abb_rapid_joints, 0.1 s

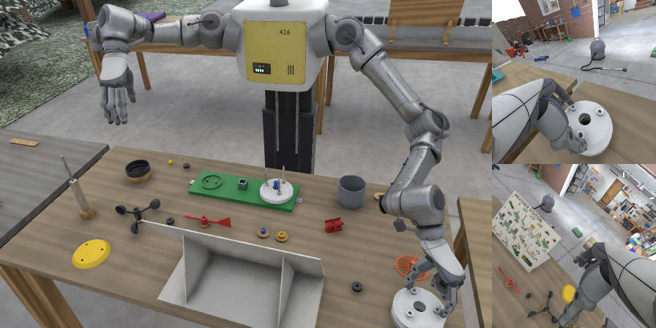R joints 53 82 -30 133 76 -78 49, 566 -300 414, 0 0 -100, 97 26 0, 104, tips 9 -10 133, 25 112 135, 6 113 135, -11 113 131. L joints 23 50 -27 84 21 -63 89, 704 522 66, 26 -20 -95, -57 -82 2, 49, tips 11 -6 134, 16 -94 135, 7 -47 70, -11 -45 62. Torso joints 792. Base. Camera 1284 326 847, -75 -30 -59, -32 94 -7
T_ROB_R: MoveAbsJ [52.7,82.1,-30.2,132.5,76.5,-78.2,48.8], vmax, fine, tool0;
T_ROB_R: g_MoveTo 103.7;
T_ROB_R: Set_thumb [8.7,-10.1,133.0];
T_ROB_R: Set_index [24.9,112.4,134.9];
T_ROB_R: Set_middle [6.5,112.8,135.3];
T_ROB_R: Set_ring [-11.4,113.2,131.3];
T_ROB_L: MoveAbsJ [23.0,49.6,-26.7,83.6,20.7,-62.6,89.2], vmax, fine, tool0;
T_ROB_L: g_MoveTo 48.7;
T_ROB_L: Set_thumb [11.2,-5.6,133.7];
T_ROB_L: Set_index [16.5,-93.7,135.2];
T_ROB_L: Set_middle [6.8,-47.2,69.7];
T_ROB_L: Set_ring [-10.9,-44.9,62.2];
Set_torso [792.1];
Set_base [0.0,0.0,0.0];

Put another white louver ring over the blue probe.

T_ROB_R: MoveAbsJ [52.6,82.1,-30.2,132.6,76.4,-78.1,48.8], vmax, fine, tool0;
T_ROB_R: Set_thumb [8.8,-9.9,133.1];
T_ROB_R: Set_index [24.9,112.2,134.9];
T_ROB_R: Set_middle [6.5,112.7,135.4];
T_ROB_R: Set_ring [-11.4,113.0,131.4];
T_ROB_L: MoveAbsJ [22.4,52.2,-26.8,86.8,24.1,-61.5,86.6], vmax, fine, tool0;
T_ROB_L: g_MoveTo 33.8;
T_ROB_L: Set_thumb [11.1,-14.6,133.8];
T_ROB_L: Set_index [16.4,-84.7,135.2];
T_ROB_L: Set_middle [6.8,-47.9,68.5];
T_ROB_L: Set_ring [-10.9,-45.5,61.3];
